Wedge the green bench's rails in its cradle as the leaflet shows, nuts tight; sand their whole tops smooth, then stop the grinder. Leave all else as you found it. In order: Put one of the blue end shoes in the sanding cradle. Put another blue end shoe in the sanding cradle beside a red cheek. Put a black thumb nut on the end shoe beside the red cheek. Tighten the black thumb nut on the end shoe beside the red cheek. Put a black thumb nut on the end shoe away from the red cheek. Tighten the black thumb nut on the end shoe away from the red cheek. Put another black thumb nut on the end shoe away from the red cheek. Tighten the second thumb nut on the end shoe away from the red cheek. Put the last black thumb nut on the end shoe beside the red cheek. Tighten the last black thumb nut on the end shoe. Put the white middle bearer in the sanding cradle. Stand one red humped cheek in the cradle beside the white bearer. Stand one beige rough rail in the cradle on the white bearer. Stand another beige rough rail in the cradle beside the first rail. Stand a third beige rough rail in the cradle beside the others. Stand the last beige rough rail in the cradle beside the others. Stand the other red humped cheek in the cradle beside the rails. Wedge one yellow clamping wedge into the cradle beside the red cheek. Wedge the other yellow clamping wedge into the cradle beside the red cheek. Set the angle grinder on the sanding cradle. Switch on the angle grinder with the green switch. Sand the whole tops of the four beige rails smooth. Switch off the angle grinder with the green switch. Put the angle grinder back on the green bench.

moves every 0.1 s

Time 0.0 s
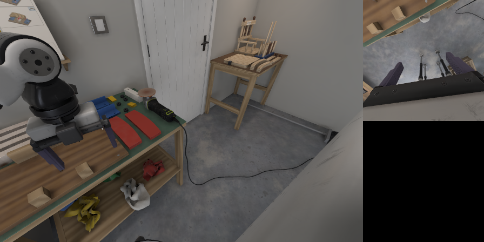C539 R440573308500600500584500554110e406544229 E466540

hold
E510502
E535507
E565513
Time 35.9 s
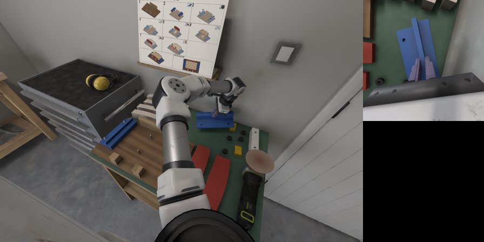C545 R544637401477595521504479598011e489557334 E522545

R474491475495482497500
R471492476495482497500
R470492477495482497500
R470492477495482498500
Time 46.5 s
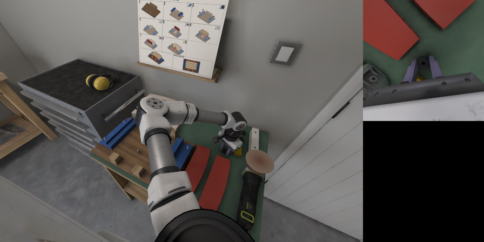C545 R557663357501600500446500584029e475573333 E522545

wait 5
R501500500
hold
hold
hold
R496485500500498500500
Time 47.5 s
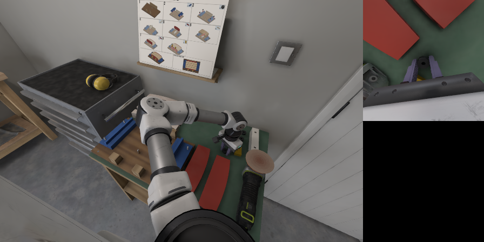C545 R558663357501600500446500584029e475573333 E522545

R490471500500496500500
R473473500500492500500
R457482500500487500500
R450487501499485500500
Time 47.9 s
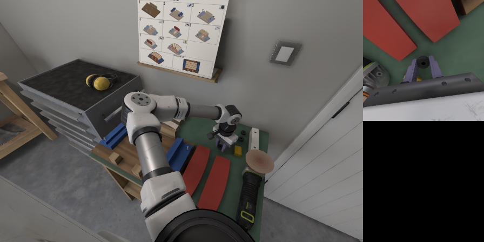C545 R547653358501600501436500577029e465566328 E522545

R450488500499485500500e461492476
R450488500500485501500
R450488500500485501500
R450487501500485500500
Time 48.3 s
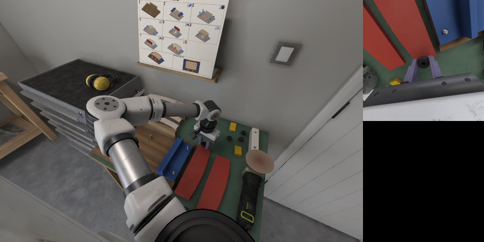C545 R525648358501600501421500561029e448561317 E522545

R452489501500486500500
R462501500499489500500
R474511500499493500500
R487510501
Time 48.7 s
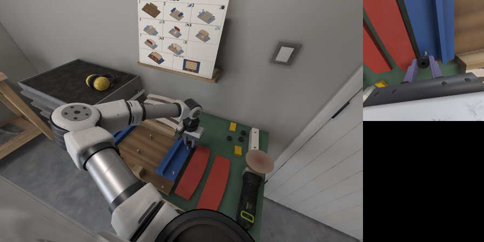C544 R508648358501600500412501547029e439560307 E522545

R496504501500499501500
hold
hold
hold
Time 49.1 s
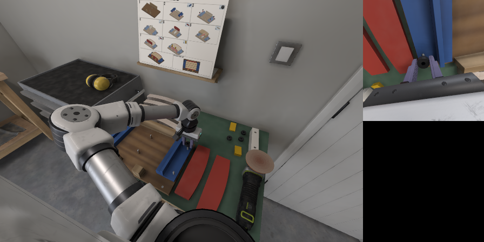C545 R507649358500600500411500546029e438560307 E522545

R500502499
R500504499
R500505500
R500505500
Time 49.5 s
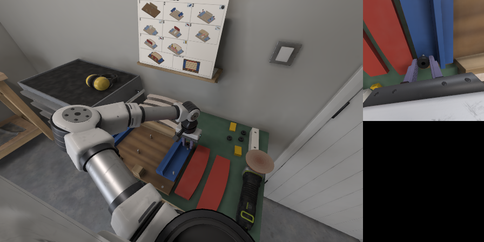C545 R507650358500600500411500546029e438561307 E522545

R501505500
R501505500
R500505500
R500506500
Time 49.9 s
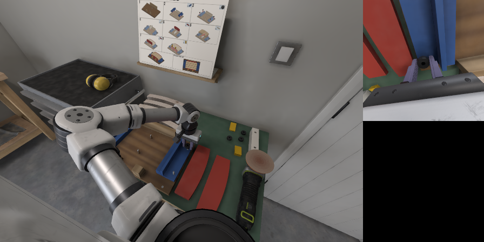C545 R507652358500600500411500546029e439562308 E522545

R500506500
R500505500
R500505500
R500505500
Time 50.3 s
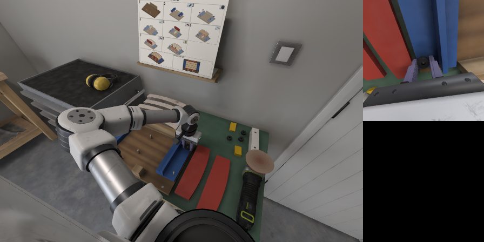C545 R507655358500600500411500546029e439563309 E522545

hold
hold
R500500500
hold
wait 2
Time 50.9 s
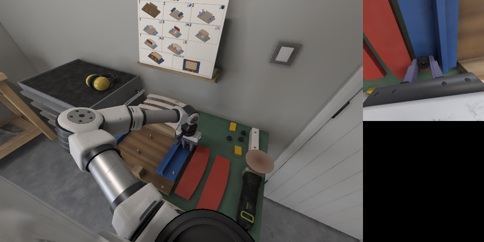C545 R507655358500600500411500546029e439563308 E522545

R501501500500521500500
R501503500500542500500
R501503500500550499500
R500503500500551499500
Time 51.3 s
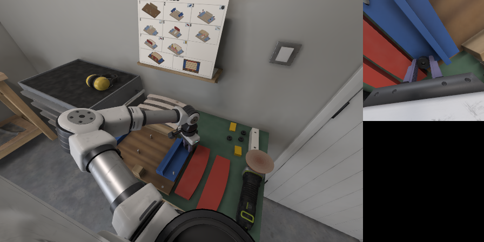C544 R507655358501600500451500587029e439564309 E522545

R500503500500551500500
R500503500500551500500
R500503500500551500500
R500503500500551500500
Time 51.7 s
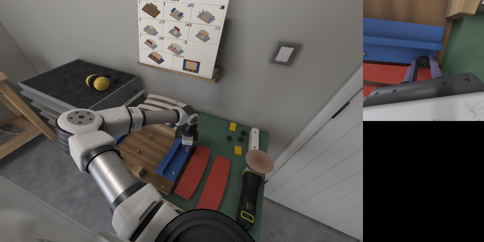C544 R507655358501600500524500597029e438564308 E522545

R500503500500551500500
R500503501500551500500
R500503501500551500500
R500503501500551500500
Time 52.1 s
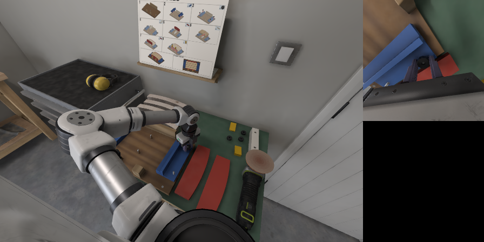C544 R507655358501600500579499562029e438564308 E522545

R500503501500551500500e499506500
R501503501500551500500
R501503501500551500500
R501503501501551500500
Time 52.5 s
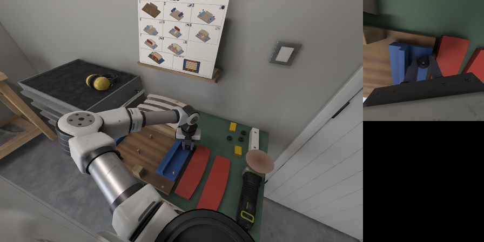C544 R507655358500600500600500491029e438565308 E522545

R501503501501551500500
R501503501500548500510
R501503501500530500509
R501503501500511500500
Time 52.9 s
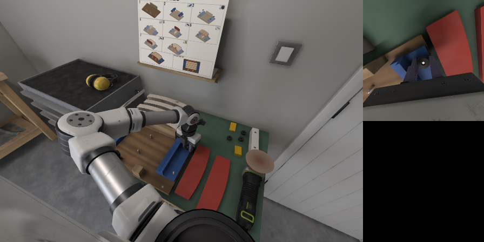C544 R507655358500600500575500434030e438565308 E522545

hold
hold
hold
R500500500500496500500
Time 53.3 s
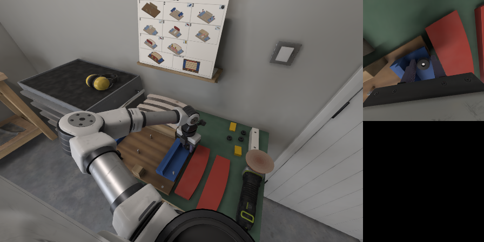C544 R507655358500600500575500434038e438566308 E522545

R500500500500478500500
R500500500500458500500
R500500500500448500500
R500500500500447500500
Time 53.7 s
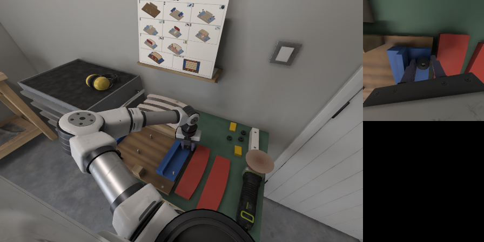C545 R507656358500600500598500479038e438565308 E522545

R500500500500447500500e500502500
R500500500500446500500
R500500500500446500500
R500500500500447500500
